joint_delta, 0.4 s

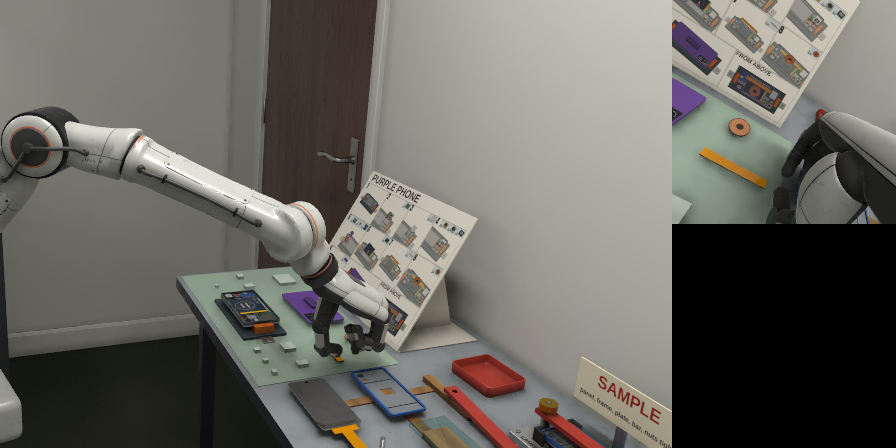R joints 41 32 79 17 46 -53, 667 -400 809, 2 7 -100, 96 -27 0, 5, tips 25 47 155, 26 86 156, 9 62 105, -14 57 94, -30 56 85. Torso joints 308. Base. Camera -102 -1286 1395, 61 75 -28, 79 -61 8

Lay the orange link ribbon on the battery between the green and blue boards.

R500503506507491496499t500500500i500500500m500500500r500500501l500500500 B500500500
